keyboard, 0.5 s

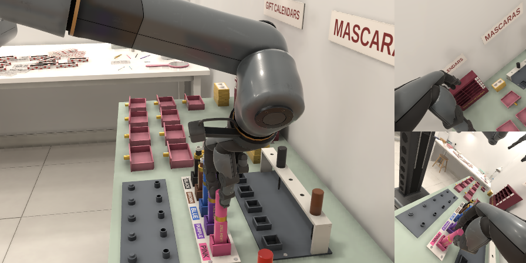R 38 336 543, -1 100 -2, -28 1 96, 10, tips 17 34 123, 25 60 124, 6 59 124, -14 42 56. L -25 57 1043, 0 100 0, -99 0 -12, 96, tips 17 13 122, 29 -106 123, 6 -107 125, -18 -107 121. Base. Camera 448, 0 39 92, 100 0 0

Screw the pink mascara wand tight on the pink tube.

R> a1 w1 e50 x10
